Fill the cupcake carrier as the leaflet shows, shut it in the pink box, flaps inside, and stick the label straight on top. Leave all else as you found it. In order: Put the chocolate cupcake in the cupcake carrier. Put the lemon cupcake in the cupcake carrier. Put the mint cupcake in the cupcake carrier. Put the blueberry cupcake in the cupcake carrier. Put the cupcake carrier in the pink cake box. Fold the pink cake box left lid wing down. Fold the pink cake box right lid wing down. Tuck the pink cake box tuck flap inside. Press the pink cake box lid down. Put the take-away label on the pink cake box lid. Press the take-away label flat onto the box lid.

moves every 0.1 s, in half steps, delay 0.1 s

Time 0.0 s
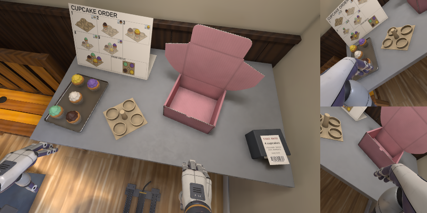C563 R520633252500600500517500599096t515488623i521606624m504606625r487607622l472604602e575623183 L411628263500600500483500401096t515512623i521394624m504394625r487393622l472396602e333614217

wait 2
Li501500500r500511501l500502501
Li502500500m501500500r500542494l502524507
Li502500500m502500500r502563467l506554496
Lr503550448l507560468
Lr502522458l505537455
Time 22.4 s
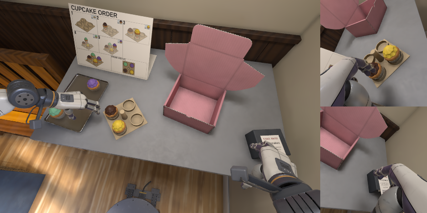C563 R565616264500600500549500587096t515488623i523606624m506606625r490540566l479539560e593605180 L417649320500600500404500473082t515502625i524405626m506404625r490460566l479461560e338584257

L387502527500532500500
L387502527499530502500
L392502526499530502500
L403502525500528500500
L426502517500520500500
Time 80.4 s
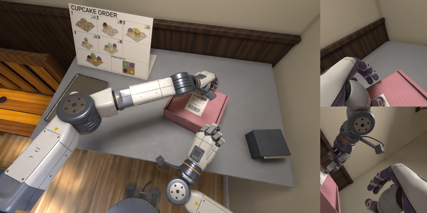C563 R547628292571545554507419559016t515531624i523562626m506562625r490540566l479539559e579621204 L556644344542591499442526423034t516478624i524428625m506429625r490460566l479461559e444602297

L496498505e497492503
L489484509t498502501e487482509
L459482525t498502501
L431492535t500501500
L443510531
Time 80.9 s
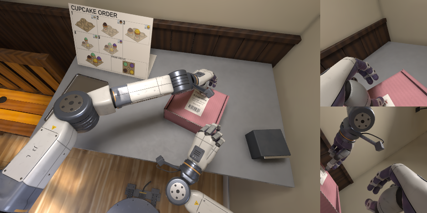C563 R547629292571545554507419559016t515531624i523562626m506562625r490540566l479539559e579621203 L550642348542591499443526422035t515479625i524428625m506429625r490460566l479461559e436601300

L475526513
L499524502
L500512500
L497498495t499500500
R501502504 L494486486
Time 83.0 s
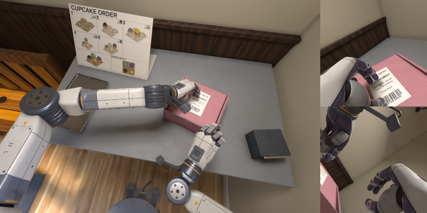C563 R547629292571545554507419559016t515531624i523562626m506562625r490540566l479539559e579621204 L533637332542591499443526422037t515480625i524428625m506429625r490460566l479461559e415599303

L429430508
L414442509
L409448510
L414452509
Re500502500 L422458508e431474485
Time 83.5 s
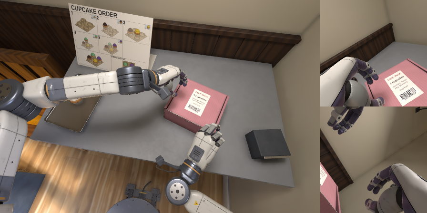C563 R547628292571545554506419559016t515531624i523562626m506562625r490540566l479539559e579621203 L514620334542591500443527422035t515479624i524428625m506429625r490460566l479461559e395591302

L441468507
L461478505
L481490501
hold
hold
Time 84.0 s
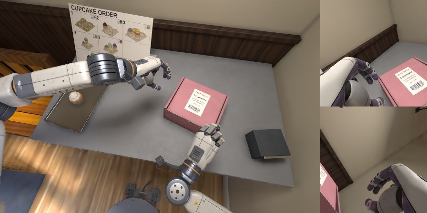C563 R547628292571545554506419559016t515531624i523562626m506562625r490540566l479539559e579621203 L502614335542591499442526423035t515479624i524428625m506429625r490460566l479461559e387588299

hold
hold
hold
hold
hold
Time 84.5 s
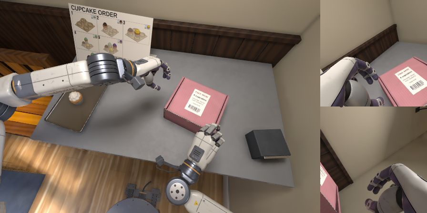C563 R547628292571545554506419559016t515531624i523562626m506562625r490540566l479539559e579621203 L502614335542591499442526423035t515479624i524428625m506429625r490460566l479461559e387588299

hold
hold
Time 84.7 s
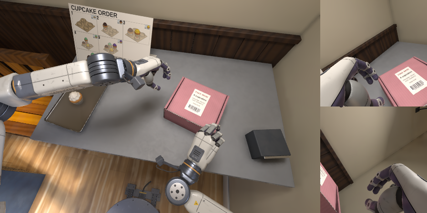C563 R547628292571545554507419559016t515531624i523562626m506562625r490540566l479539559e579621203 L502614335542591499442526423035t515479624i524428625m506429625r490460566l479461559e387588299

hold
hold
hold
hold
hold
hold
hold
hold
hold
hold
L499500502
done
